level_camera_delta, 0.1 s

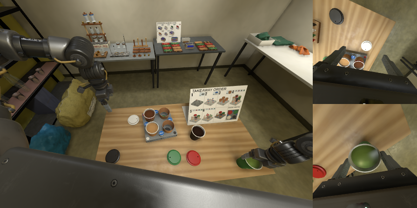R 554 671 103, 0 100 0, 94 0 -35, 89. L -265 467 371, 0 100 0, -21 0 98, 108. Base. Camera 778, 0 80 61, 100 0 0

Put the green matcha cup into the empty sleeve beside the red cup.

R491493506500500500490 L500500500 B500500500
